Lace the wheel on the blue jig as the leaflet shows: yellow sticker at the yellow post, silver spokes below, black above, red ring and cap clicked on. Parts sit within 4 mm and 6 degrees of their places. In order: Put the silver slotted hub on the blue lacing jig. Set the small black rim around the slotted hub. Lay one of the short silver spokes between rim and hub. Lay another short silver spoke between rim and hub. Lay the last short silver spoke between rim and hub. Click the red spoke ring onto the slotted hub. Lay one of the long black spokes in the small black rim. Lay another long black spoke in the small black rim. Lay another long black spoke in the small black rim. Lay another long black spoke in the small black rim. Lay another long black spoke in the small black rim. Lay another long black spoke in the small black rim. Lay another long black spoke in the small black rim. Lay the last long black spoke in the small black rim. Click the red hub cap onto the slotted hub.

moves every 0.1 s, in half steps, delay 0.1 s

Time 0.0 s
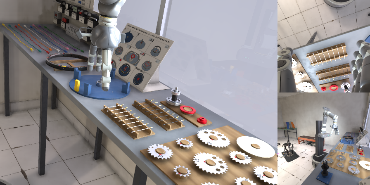C522 R478586493500600500475500597152t500408676i530590678m500590678r470590678e383494501

hold
B500500498
B500500493
B500500486
B500500480
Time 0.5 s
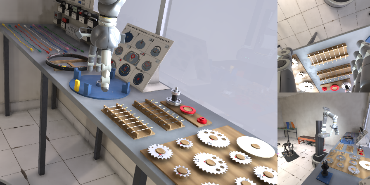C522 R478586491500600500476500597152t500408676i530590678m500590678r470590678e383494501

B500500473
R499500497 B500500466
B500500460
B500500455
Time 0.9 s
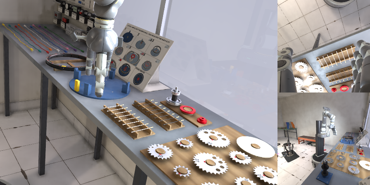C522 R476586477500600500485500599152t500408676i530590678m500590678r470590678e382494496

B500500449
B500500444
B500500439
B500500435
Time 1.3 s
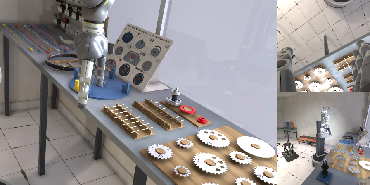C522 R470586454500600500501500600152t500408676i530590678m500590678r470590678e381494488

R501500498 B500500430
B500500427
R498500499 B500500424
B500500422
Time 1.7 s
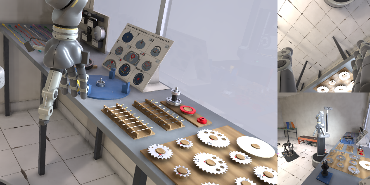C522 R456586424500600500523500597152t500408676i530590678m500590678r470590678e377494478

B500500420
B500500418
B500500417
B500500416
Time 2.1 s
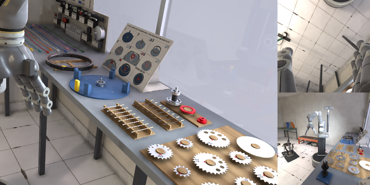C522 R433586396500600500546500589152t500408676i530590678m500590678r470590678e369494468

B500500416
B500500418
B500500419
B500500421
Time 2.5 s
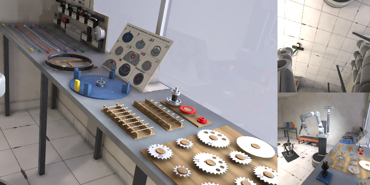C522 R402586374500600500567500574152t500408676i530590678m500590678r470590678e358494459

B500500423
B500500426
B500500429
B500500434
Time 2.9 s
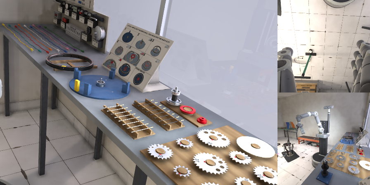C522 R370586361500600500583500556152t500408676i530590678m500590678r470590678e347494454

B500500438
B500500442
B500500448
B500500453
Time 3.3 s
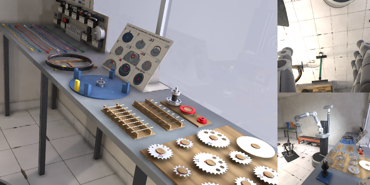C522 R340586356500600500592500538152t500408676i530590678m500590678r470590678e335494452

B500500459
R503500499 B500500465
B500500472
B500500478
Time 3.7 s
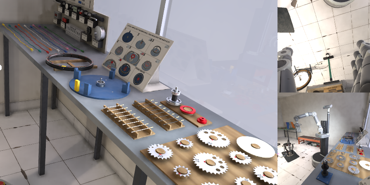C522 R324586355500600500596500528152t500408676i530590678m500590678r470590678e330494451

B500500484
R502500501 B500500491
B500500498
B502500505
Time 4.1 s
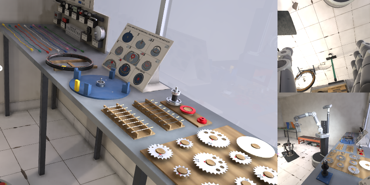C522 R319586356500600500597500525152t500408676i530590678m500590678r470590678e328494451

B506500513
B509500521
R503500499 B512500527
B516500534
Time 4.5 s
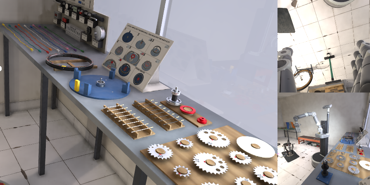C522 R327586353500600500596500529152t500408676i530590678m500590678r470590678e330494449

B519501540
B521501546
R502500501 B524501551
R502500501 B526501557
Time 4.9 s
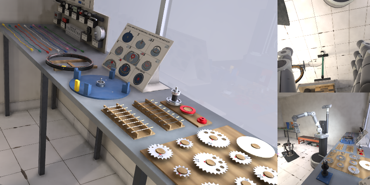C522 R349586345500600500591500541152t500408676i530590678m500590678r470590678e339494442

B529502562
B531502567
B533502570
B534502573
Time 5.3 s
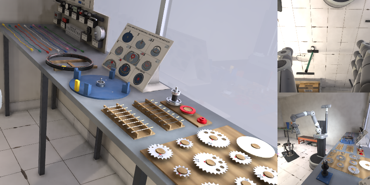C522 R384586340500600500581500558152t500408676i530590678m500590678r470590678e355494433

B536503577
R502500501 B537503580
B538503580
B538503581
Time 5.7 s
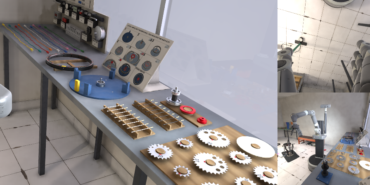C522 R428586342500600500565500576152t500408676i530590678m500590678r470590678e377494426

B538503582
B538503582
B538503581
B538503580
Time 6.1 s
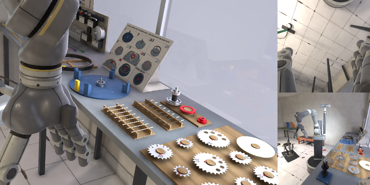C522 R472586356500600500544500590152t500408676i530590678m500590678r470590678e401494424

B537503578
B535503575
B533503572
B532503568
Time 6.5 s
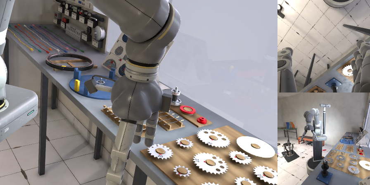C522 R509586379500600500521500598152t500408676i530590678m500590678r470590678e424494428

B530503563
B528502558
B526502553
B523502549
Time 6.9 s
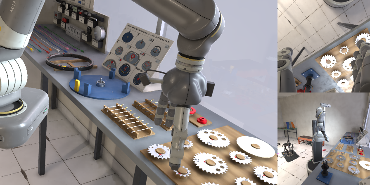C522 R534586404500600500501500600152t500408676i530590678m500590678r470590678e442494436

R500500500 B520502543
B517502536
R499498497 B514501530
B511501523
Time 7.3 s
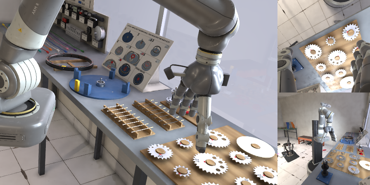C522 R548586423500600500489500599152t500408676i530590678m500590678r470590678e453494443

B508501518
R499500497 B504501512
hold
hold
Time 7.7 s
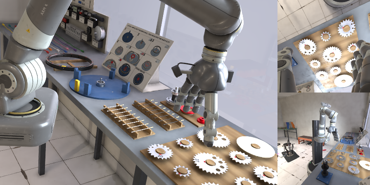C522 R552586429500600500485500599152t500408676i530590678m500590678r470590678e458494446

hold
hold
hold
hold
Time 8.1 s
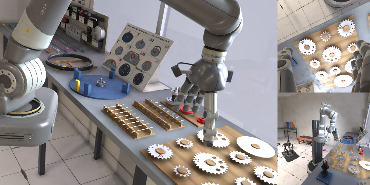C522 R552586429500600500484500599152t500408676i530590678m500590678r470590678e457494447

R500500520t500501500i500499500m500499500r500499500 B500500500
R502502542500498500500t500510500i500490500m500490500r500490500
R504502571500496500500t500512500i500488500m500488500r500488500
R506502594500494500500t500511499i500489499m500489499r500489499
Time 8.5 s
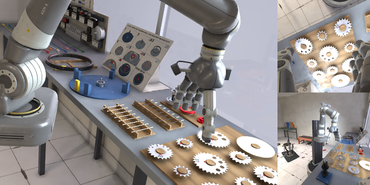C522 R552587435500600500483500599147t500413677i530583679m500583679r470583679e457493448

R506502609500494500500t500508499i500490499m500490499r500490499
R505504615500494500500t500507500i500489500m500489500r500489500
R505504617500492500500t500506500i500488500m500488500r500488500
R506504618500492500500t500507500i500488500m500488500r500488500
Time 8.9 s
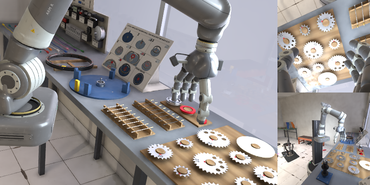C522 R554587459500600500479500598122t500424676i530569678m500569678r470569678e458493453

R506504618500494500500t500507500i500488500m500488500r500488500
R506504618503494499500t500508499i500488500m500488500r500488500
R506504618503494499500t500509499i500488500m500488500r500488500
R506502618500492500500t500510499i500488500m500488500r500488500
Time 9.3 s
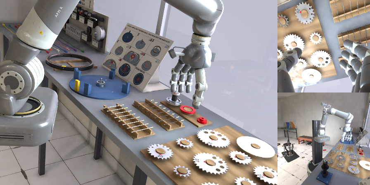C522 R555588486500600500474500597099t500432676i530555678m500555678r470555678e462495459

R507504616500492500500t500510500i500489500m500489500r500489500
R506506618503494499500t500511500i500495500m500495500r500495500
R505508615503494499500t500511500i500496500m500496500r500496500
R505512615500494500500t500511500
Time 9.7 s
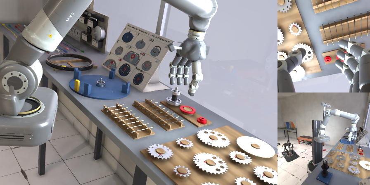C522 R557589512500600500469500595077t500444676i530544678m500544678r470544678e469500467

R507518616500492500500t500501500i500499500m500499500r500499500
R505526615503492499500t500505500i500496500m500496500r500496500
R505532611503494499500i500499500m500499500r500499500
R506538609501494498500t500505500
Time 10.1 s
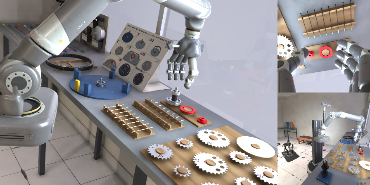C522 R558594537499600500464500593068t500450676i530541678m500541678r470541678e478508479

R506542603501494498500t500505500
R505540591501494498500t500506499i500497499m500497499r500497499
R504528567t500503500i500501500m500501500r500501500
R504518543503496499500i500501500m500501500r500501500
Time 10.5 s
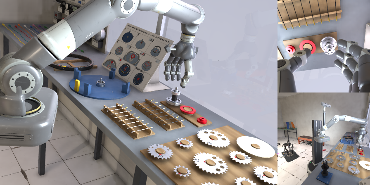C522 R559602559499600499460501592061t500456675i530540678m500540678r470540678e485520493

R503508519
hold
hold
hold
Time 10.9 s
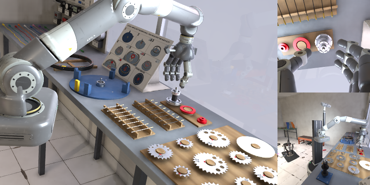C522 R559604563500600500459500591062t500456676i530541678m500541678r470541678e487525497

hold
R502502501500488500500
R504506502500474500500
R505516504500458500500
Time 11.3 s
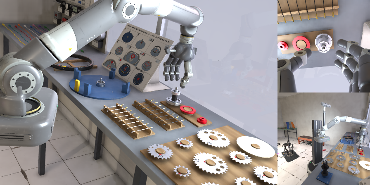C522 R560604563500600500453500588062t500456676i530542678m500541678r470541678e487525497

R505526504500448500500
R504540502500460500500
R502550501500482500500
R500544500
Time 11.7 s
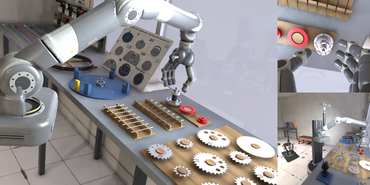C522 R561611564500600500428500570062t500456676i530542678m500542678r470542678e490527496

R500528500
R501512498501500498500
hold
R500500500
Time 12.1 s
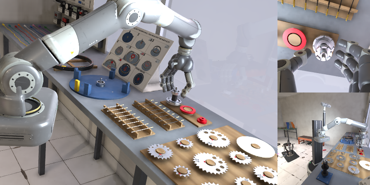C522 R561617564500600500428500569062t500456676i530542678m500542678r470542678e491529496

hold
Rt500504500i500496500m500496500r500496500
Rt500512500i500488500m500488500r500488500
Rt500512500
Rt500511500i500489500m500489500r500489500
Rt500505499i500498500m500498500r500498500
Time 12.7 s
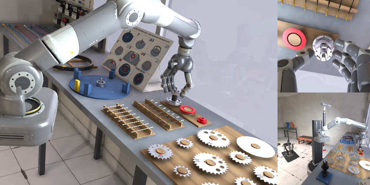C522 R561617564500600500428500569045t500464676i530533678m500533678r470533678e491529496

Rt500511497i500495499m500494499r500495499
Rt500518494i500492498m500490497r500492498
Rt500518494m500488497
Rt500517495i500492498m500484496r500492498
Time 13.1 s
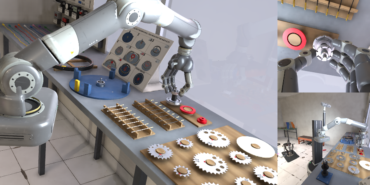C522 R561617564500600500428500569038t500471675i530526677m500532678r470526677e491529496

Rt500512497i500496499m500482496r500496499
R499496502t500509498i500499500m500485497r500499500
R499482502t500506499i500502501m500486497r500502501
R498464499t500504499i500503501m500488497r500503501
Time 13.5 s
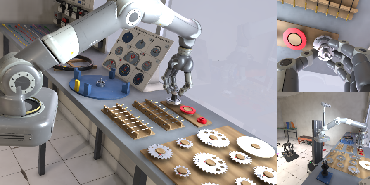C522 R561617564500600500428500569037t500474675i530519676m500534679r470519676e491529496

R498434499t500503499i500504501r500504501
R493418501t500502500i500504501m500490498r500504501
R453430513500504500500t500502500
R410456523500506500500m500489498
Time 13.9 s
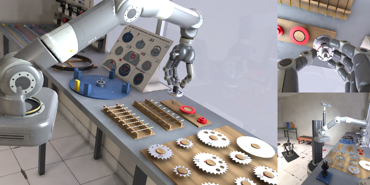C522 R560604564500600500428500569038t500471675i530523677m500533679r470523677e488526496

R385476531498506499500
R380488532497506501500m500491498
R378494531499506502500m500493498
R377492533500504500500
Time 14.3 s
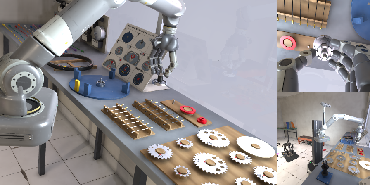C522 R537598570501600500431501573038t500470676i530524677m500532679r470524677e476513494

R377492533500504500500i500501500r500501500
R378496531499506502500t500504499m500492498
R378498531499506502500
R377498533499506502500
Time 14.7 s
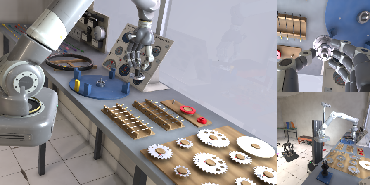C522 R510597577501600500434501575039t500470676i530525677m500532679r470525677e463504494

R377498533499506502500
R382500532500504500500t500506498i500499500m500490497r500499500
R391508527500504500500
R407518524499506502500m500490498
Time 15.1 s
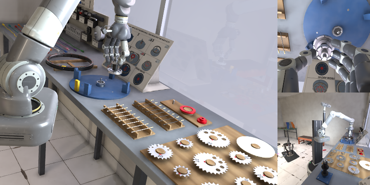C522 R484597585502600499437502578038t500470676i530525677m500532679r470525677e453500495

R446528514
R481534505
R498522499
R500506500
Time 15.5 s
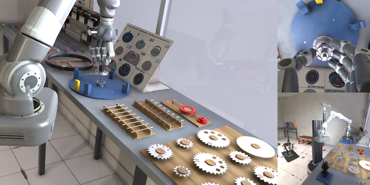C522 R470603588501600499440502580038t500470676i530524677m500532679r470524677e451500498

hold
hold
R506506501503504503500
R508514501506506507500
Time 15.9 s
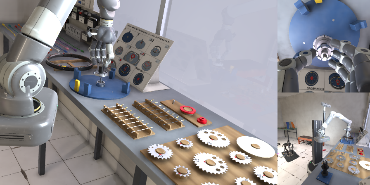C522 R470604588501600499440501580038t500470676i530524677m500532679r470524677e451501498

R506520501
R503522499
R500528500
R500530500
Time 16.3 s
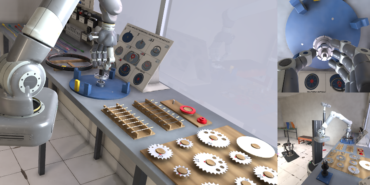C522 R471608589498600501442498581038t500470676i530524677m500532679r470524677e453502498

R501526498
R500516500
R500508500
hold
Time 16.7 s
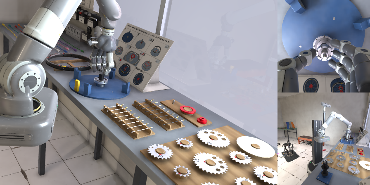C522 R471614589498600501442498581038t500470676i530524677m500532679r470524677e454503500

hold
Rt500503500m500495499
Rt500501500m500500501
Rt500498500i500502500m500502500r500502500
Rt500497500i500503500m500503500r500503500
Rt500496500i500505500m500504499r500505500
Rt500492499i500510500m500507499r500510500
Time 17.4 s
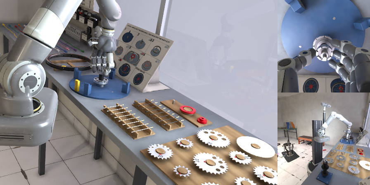C522 R471614589498600501442498581042t500468676i530526677m500534679r470526677e455503500

Rt500489500i500514501m500509500r500514501
Rm500505500
hold
Ri500503500m500500499r500503500
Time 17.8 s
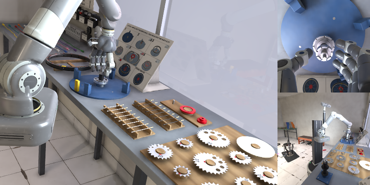C522 R471614589498600501442498581060t500459676i530538678m500542679r470538678e455503500

hold
hold
R501490498
R501474498
R496454505500498500500
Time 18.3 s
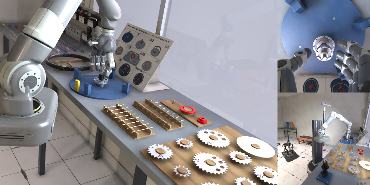C522 R471614589498600501442498581062t500456676i530541678m500541678r470541678e454503500

R489436515502492501500
R476444542502488501500
R458470573502486501500
R444494596500484500500
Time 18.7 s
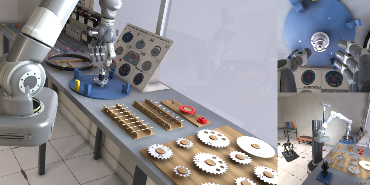C522 R469602593497600503438496578062t500456676i530541678m500541678r470541678e452502499

R439504602500484500500
R441512599502484501500
R442524597504484502500
R447538590504484502500
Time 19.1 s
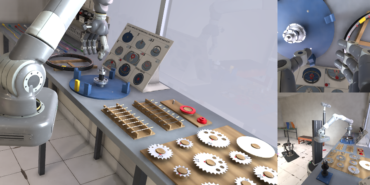C522 R456602614497600502429496570062t500456676i530541678m500541678r470541678e452513516

R453548580504484502500
R463546562504488502500
R475534544504492502500
R487518525
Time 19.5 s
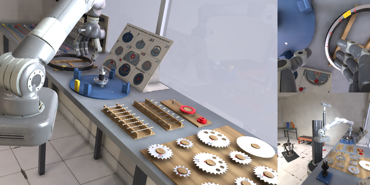C522 R446611632495600503421494561062t500456676i530541678m500541678r470541678e448528532

R496506509503498499500
hold
hold
hold
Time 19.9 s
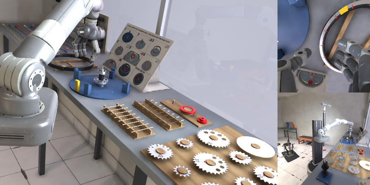C522 R444613635495600504420494560062t500456676i530541678m500541678r470541678e446532535

R500520500t500509500i500492500m500492500r500492500
R500540500502500501500t500512500i500488500m500488500r500488500
R501556498t500513500i500488500m500488500r500488500
R501560498t500504499i500498500m500499500r500498500
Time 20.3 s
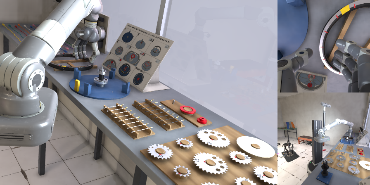C522 R444618635495600504420493560050t500462676i530535678m500535678r470535678e447532535

R500550500t500510497i500495499m500495499r500495499
R500534500t500503499i500499500m500499500r500499500
R501514498t500509498i500495499m500495499r500495499
R501502498t500499501i500499500m500498500r500499500
